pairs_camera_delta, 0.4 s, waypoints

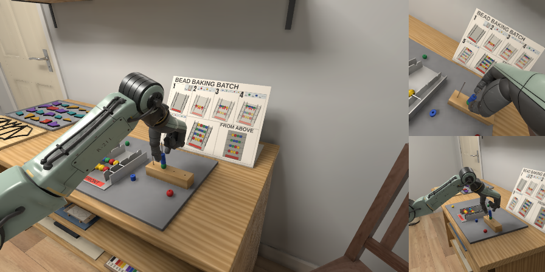R -126 51 657, -16 84 51, 45 -40 80, 14, tips 20 33 149, 21 80 151, 8 53 87, -13 48 79. Base. Camera 1208, 1 -89 -45

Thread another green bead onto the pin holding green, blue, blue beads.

position x=-18 y=-67 z=-9 rotation rx=+0.1 ry=+0.0 rz=-0.1 grip=+3 thumb thumb_x=+0 thumb_y=-2 thumb_z=+0 index index_x=-1 index_y=+2 index_z=-1 middle middle_x=+0 middle_y=+0 middle_z=+2 ring ring_x=+0 ring_y=+0 ring_z=+1 | base forward=+0 left=+0 turn_left=+0.0
